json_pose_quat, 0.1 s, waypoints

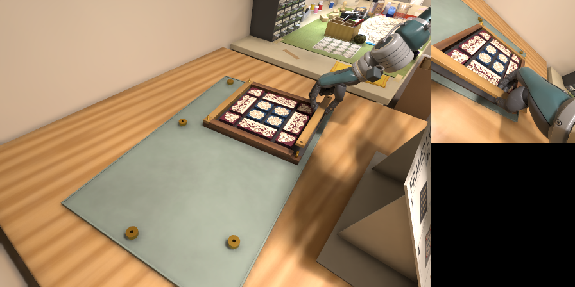R 321 -364 68, 4 5 -100, 98 -21 3, 16, tips 15 31 124, 24 62 125, 7 62 125, -10 42 56, -22 42 51. Base. Camera 407 396 522, 23 -71 -66, -94 -34 3
{"arm": {"position": [0.321, -0.364, 0.068], "rotation": [0.004, -0.777, -0.629, -0.031], "gripper": 0.016, "thumb": [0.015, 0.031, 0.124], "index": [0.024, 0.062, 0.125], "middle": [0.007, 0.062, 0.125], "ring": [-0.010, 0.042, 0.056], "little": [-0.022, 0.042, 0.051]}, "base": [0.000, 0.000, 0.000]}

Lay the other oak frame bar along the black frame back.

{"arm": {"position": [0.321, -0.360, 0.059], "rotation": [-0.009, -0.777, -0.629, -0.020], "gripper": 0.001, "thumb": [0.018, 0.059, 0.113], "index": [0.022, 0.050, 0.120], "middle": [0.005, 0.048, 0.119], "ring": [-0.011, 0.042, 0.057]}}
